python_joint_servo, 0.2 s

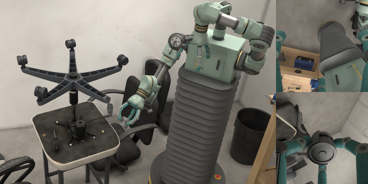R joints 22 13 -8 127 43 -124 47, 553 -263 988, 74 -14 -66, 67 16 72, 46, tips 0 -32 146, 24 20 145, -26 16 145. L joints 137 9 -93 81 -90 127 -60, 384 -8 1361, 0 0 -100, 0 -100 0, 142, tips 0 82 147, 71 -41 147, -71 -41 147. Torso joints 431. Camera 1857 393 2167, -75 -35 -56, -47 88 8
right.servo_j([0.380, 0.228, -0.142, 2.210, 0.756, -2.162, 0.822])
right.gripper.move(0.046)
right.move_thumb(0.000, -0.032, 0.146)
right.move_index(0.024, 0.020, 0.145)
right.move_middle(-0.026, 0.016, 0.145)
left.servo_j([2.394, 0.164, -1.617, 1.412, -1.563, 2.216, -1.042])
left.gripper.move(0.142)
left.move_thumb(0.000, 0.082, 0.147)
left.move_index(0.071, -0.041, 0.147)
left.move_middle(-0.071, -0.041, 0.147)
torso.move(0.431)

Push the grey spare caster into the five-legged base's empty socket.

right.servo_j([0.448, 0.145, -0.175, 2.272, 0.478, -2.125, 0.962])
right.gripper.move(0.021)
right.move_thumb(0.000, -0.006, 0.134)
right.move_index(-0.004, -0.004, 0.128)
right.move_middle(0.004, -0.003, 0.128)
